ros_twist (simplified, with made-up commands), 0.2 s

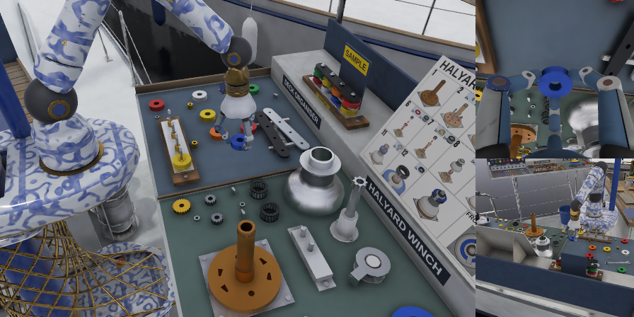R 490 -111 946, 3 -4 -100, 90 -44 4, 46, tips 0 -30 146, 27 16 146, -29 16 146. Base. Camera 168 -842 1577, 30 69 -66, 92 -39 1

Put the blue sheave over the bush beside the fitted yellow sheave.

twist: {linear: {x: -0.160, y: 0.099, z: 0.048}, angular: {x: 0.03, y: 0.06, z: -1.86}}
gripper: {position: 0.032}
thumb: {thumb_x: 0.000, thumb_y: 0.000, thumb_z: 0.000}
index: {index_x: 0.000, index_y: 0.000, index_z: 0.000}
middle: {middle_x: 0.000, middle_y: 0.000, middle_z: 0.000}
cmd_vel: {linear: {x: 0.000, y: 0.000}, angular: {z: 0.00}}
